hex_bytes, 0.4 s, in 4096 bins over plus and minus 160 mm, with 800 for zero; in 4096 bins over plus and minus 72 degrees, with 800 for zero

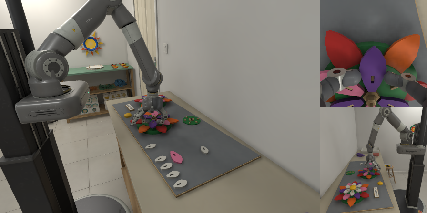R -59 502 931, -5 99 10, -100 -5 5, 36, tips 0 -32 158, 30 114 165, 0 27 160, -30 114 165. Base. Camera 563, -1 39 92, 100 3 0

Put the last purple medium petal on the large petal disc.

80F7FA83D800800800C86800800800800800800800800800800800800800800800
